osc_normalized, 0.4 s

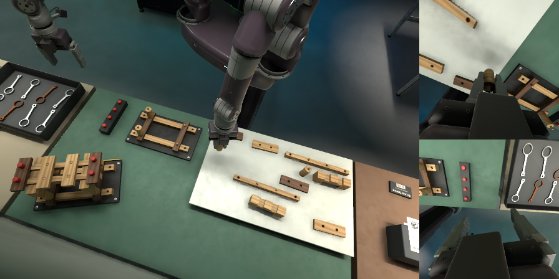R 510 -396 225, 0 0 -100, 64 -77 0, 94. L 323 198 96, 1 1 -100, 71 -71 0, 25. Base. Camera 650 388 819, -38 -28 -88, -67 74 5

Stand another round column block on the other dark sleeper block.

[-0.001, -0.002, 0.000, 0.000, 0.000, 0.000, -1.00, 0.000, -0.584, -0.064, 0.004, 0.008, 0.133, 0.64, 0.000, 0.000, 0.000]
